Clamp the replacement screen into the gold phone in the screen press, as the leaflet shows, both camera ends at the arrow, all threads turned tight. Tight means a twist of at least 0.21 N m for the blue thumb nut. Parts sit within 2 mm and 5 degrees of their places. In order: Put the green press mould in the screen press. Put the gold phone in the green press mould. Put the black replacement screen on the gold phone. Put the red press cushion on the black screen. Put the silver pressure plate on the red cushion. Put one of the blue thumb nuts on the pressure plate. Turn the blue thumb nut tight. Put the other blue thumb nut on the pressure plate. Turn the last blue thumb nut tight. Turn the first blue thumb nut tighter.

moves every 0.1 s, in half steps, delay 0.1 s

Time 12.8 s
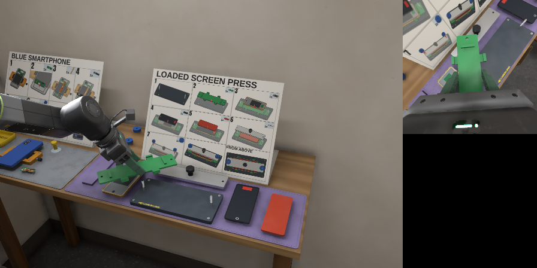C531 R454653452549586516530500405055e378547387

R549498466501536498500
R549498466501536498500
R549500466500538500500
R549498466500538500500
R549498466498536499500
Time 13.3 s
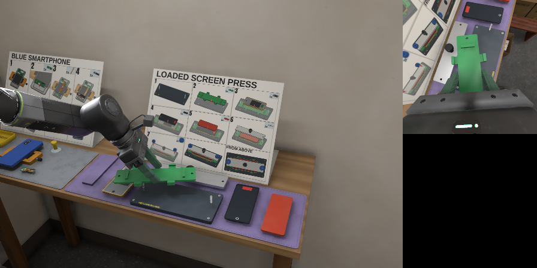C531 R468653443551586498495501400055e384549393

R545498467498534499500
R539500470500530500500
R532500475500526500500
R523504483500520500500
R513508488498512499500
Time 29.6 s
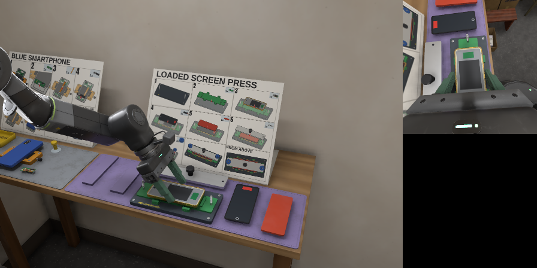C531 R479661435550585482466500406071e395554401

R498506499
R498506499
R498506499
R498504499
hold
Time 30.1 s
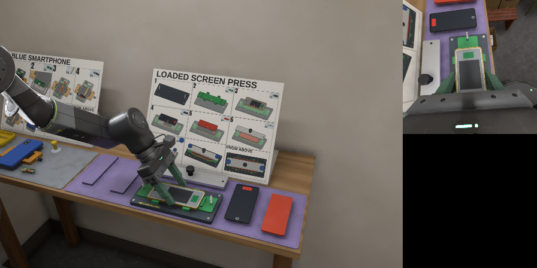C531 R479663435550585482466500406071e396554402

hold
R498500499500502500513
hold
R498500499500500500500
hold
hold
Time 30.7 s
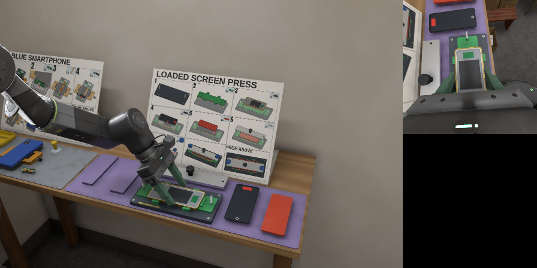C531 R479663435550585482465500406084e396554402

hold
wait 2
R504470498500496500500
R510446498501490498500
R520448496501478498500
R531464495501468498500
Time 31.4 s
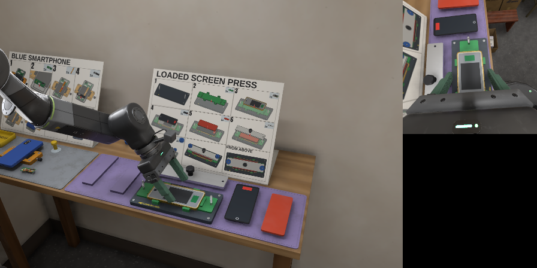C531 R481656435551585485471501404084e393552397

R536478495501464498500
R536488495500464497500
R536496495500462497500
R536498495501462498500
R535500496501464498500
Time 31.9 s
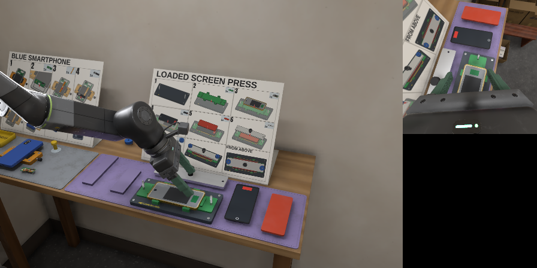C531 R491652433554584504505501400084e395552393

R535500496500464497500
R534500495500462497500
R534500495501462498500
R534500495501464498500
R534500495500462497500
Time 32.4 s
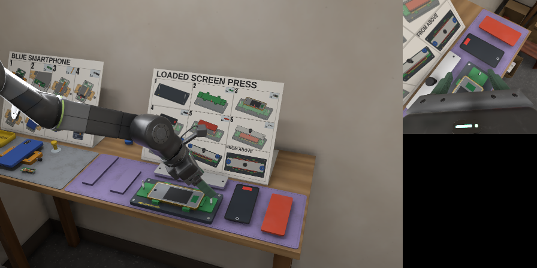C531 R501653433550583523539502408084e401553391

R532500496500462497500
R532500496501462498500
R531500495501462498500
R532500494500462497500
R529500494500462497500
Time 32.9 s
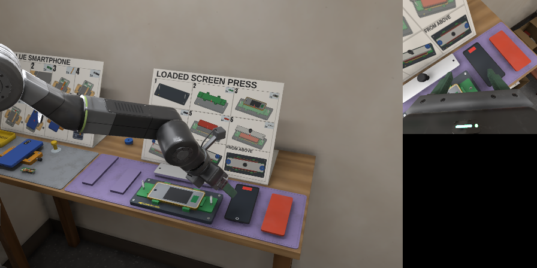C531 R511653431540582540569502428084e411556389

R529500494501464498500
R529500494501464498500
R528500492501464498500
R524500494501470498500
R520500496501474498500
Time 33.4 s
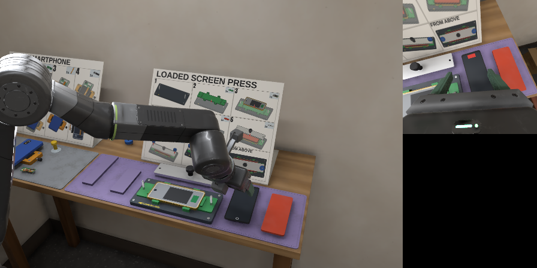C531 R519654430526581553589501455084e423563387

R514500496500480497500
R510500495498486499500
R504498498500492500500
R501498498
hold
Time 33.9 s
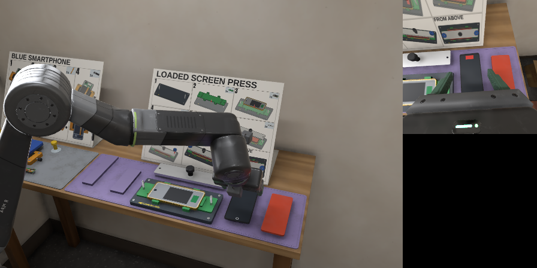C531 R523654429518581556595500468084e428566387

hold
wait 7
R499514504
R501532508
R501540511
R501536508
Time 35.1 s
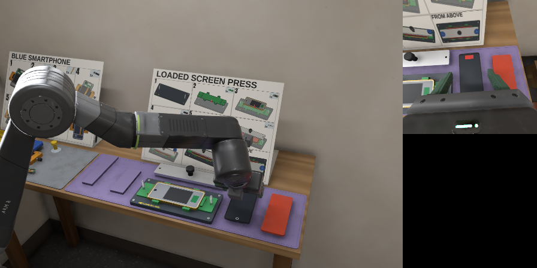C531 R523659430518581556595500468084e431568388

R499532504
R497524500500500500460
R497512500500500500460
R498502499500500500460
R500498500501500498460
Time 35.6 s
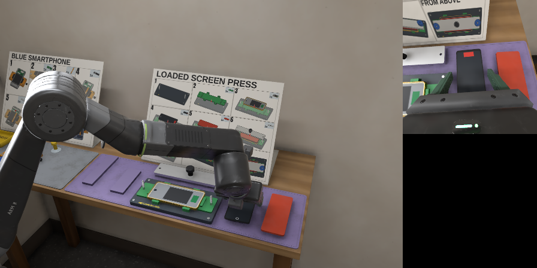C531 R524666431518581556595500468067e433570389

R498498499501500498490
R497498500500500500490
R497498500500500500490
hold
hold
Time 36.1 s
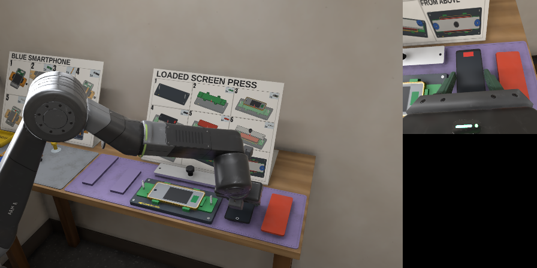C531 R524666432519581556595500468067e433570389

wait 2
R497470500
R494442500500504500500
R483436501498516499500
R473448503498528499500
R466466505500534500500
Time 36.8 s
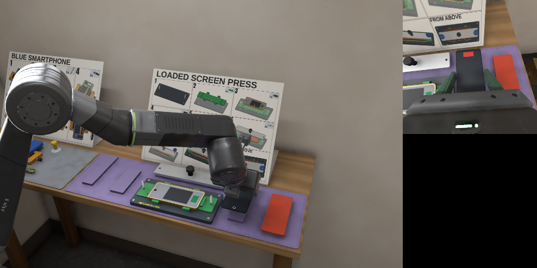C531 R521654432525581553590500457067e424563388

R466484505500534500500
R466494505500534500500
R466498502500536500500
R466498502500536500500
R465498504500536500500
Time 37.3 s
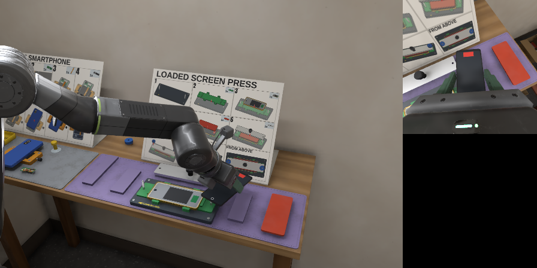C531 R512653433541581542571500430067e411556389

R465498504498536499500
R463498502498536499500
R463498502500536500500
R466498502501536498500
R466498502501536498500
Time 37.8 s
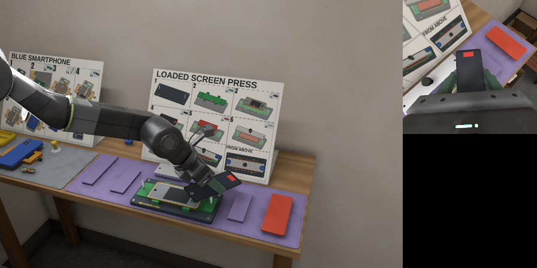C531 R503653433553581525543499410067e401553391

R463498502500534500500
R463500502502536501500
R463500502503536500500
R463498502501536498500
R462498501500536500500
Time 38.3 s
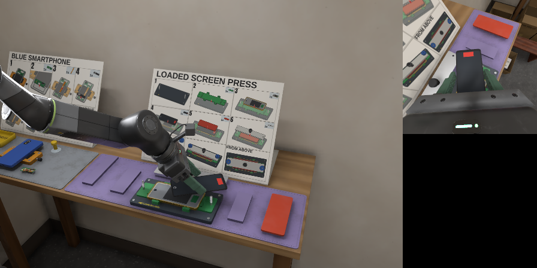C531 R493653434559581507511500401067e395552393

R463498500500536500500
R463500500500536500500
R465500501500534500500
R465504501500532500500
R469510502500530500500
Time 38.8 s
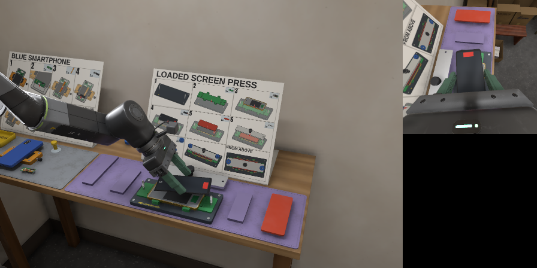C531 R483653434558581487479500402067e392552396

R475518502500524500500
R483524501500514500500
R490528499500508500500
R496520499
R496508499
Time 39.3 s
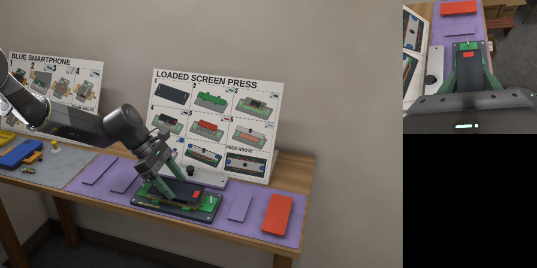C531 R479659435556580479466500406067e394554401

hold
hold
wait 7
R500502500
R500504500
R498506499
